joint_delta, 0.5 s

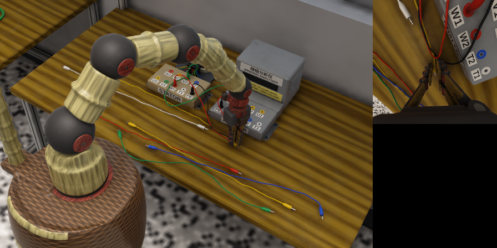R joints 17 43 54 49 1 33 98, 646 -182 22, 1 0 -100, 90 -43 0, 10. Torso joints 397. Base. Camera -552 -735 1511, 57 37 -73, 55 -84 1

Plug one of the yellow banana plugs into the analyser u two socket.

R505480500514499512496513 B500500500
